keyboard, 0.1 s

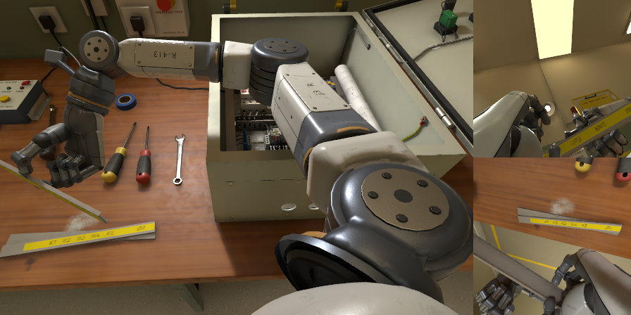R -305 319 202, -48 1 -87, 1 100 0, 11, tips 17 28 107, 18 64 108, 6 45 63, -10 43 56, -22 42 51. L -358 315 171, 50 0 87, 1 100 -1, 17, tips 16 -24 106, 17 -69 106, 6 -43 73, -10 -40 65, -21 -39 59. Camera 1281, 0 79 62, 100 0 0

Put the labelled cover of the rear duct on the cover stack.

R> x11 L> d2 f1 w3 z5 thumb -1 5 1 index -1 -5 2 middle 0 0 1 ring 0 0 1 little 0 0 1
